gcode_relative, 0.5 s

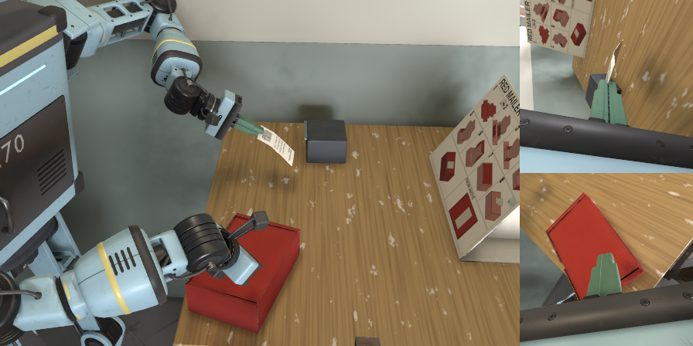R 552 -8 166, 10 66 -74, 88 -41 -25, 0. L 405 428 170, 81 32 -50, -46 -18 -87, 0. Base. Camera 860 -729 917, -30 76 -58, 93 36 -1

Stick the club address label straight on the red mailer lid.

T1 G91 G1 X0.0 Y0.0 Z0.0 A0.0 B0.0 C0.0 S0.3
T2 G91 G1 X12.0 Y-115.3 Z3.2 A0.0 B0.1 C-4.6 S0.0
